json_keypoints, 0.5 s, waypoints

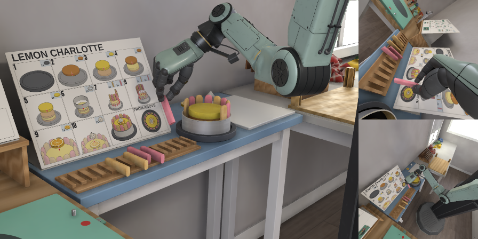R 287 -465 135, 18 -36 -92, 96 27 8, 0, tips 20 42 148, 22 67 150, 8 54 76, -13 52 68. Base. Camera 589 749 486, -26 -91 -32, -96 27 2
{"arm": {"points": [266.0, -421.8, 244.5, 277.7, -467.8, 133.8, 296.9, -462.4, 135.4], "thumb": [19.6, 42.1, 148.1], "index": [22.2, 67.4, 149.9], "middle": [8.5, 53.5, 76.2], "ring": [-13.5, 51.6, 67.6]}, "base": [0.0, 0.0, 0.000]}

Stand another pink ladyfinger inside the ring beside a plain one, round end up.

{"arm": {"points": [228.1, -403.3, 254.0, 230.4, -494.7, 175.6, 250.8, -494.1, 178.2], "thumb": [21.3, 53.0, 145.1], "index": [23.7, 55.8, 145.9], "middle": [8.4, 53.5, 76.1], "ring": [-13.5, 51.8, 68.3]}, "base": [1.0, 0.0, -0.001]}
